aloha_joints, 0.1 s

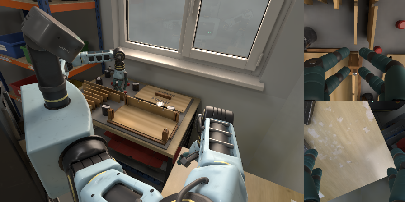R joints -4 121 13 126 -60 78 127, 363 -304 206, 0 0 -100, 0 100 0, 112, tips 19 -66 131, 19 66 131, -19 66 131, -19 -66 131. L joints 88 81 -84 101 -89 94 49, 436 426 130, 0 -2 -100, 87 50 -1, 14, tips 19 15 131, 19 -15 131, -19 -15 131, -19 15 131. Torso joints 642. Base. Camera 35 -483 700, 49 67 -56, 83 -55 6
[1.542, 1.420, -1.473, 1.757, -1.546, 1.636, 0.862, 0.13, 0.019, 0.015, 0.131, 0.019, -0.015, 0.131, -0.019, -0.015, 0.131, -0.019, 0.015, 0.131, -0.067, 2.118, 0.222, 2.195, -1.041, 1.364, 2.219, 1.00, 0.019, -0.066, 0.131, 0.019, 0.066, 0.131, -0.019, 0.066, 0.131, -0.019, -0.066, 0.131, 0.642, 0.000, 0.000, 0.000]

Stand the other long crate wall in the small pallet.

[1.526, 1.581, -1.461, 1.753, -1.553, 1.633, 0.697, 0.12, 0.019, 0.015, 0.130, 0.019, -0.015, 0.131, -0.019, -0.015, 0.131, -0.019, 0.014, 0.131, -0.068, 2.119, 0.222, 2.195, -1.041, 1.363, 2.220, 1.00, 0.019, -0.066, 0.131, 0.019, 0.066, 0.131, -0.019, 0.066, 0.131, -0.019, -0.066, 0.131, 0.642, 0.000, 0.000, 0.000]
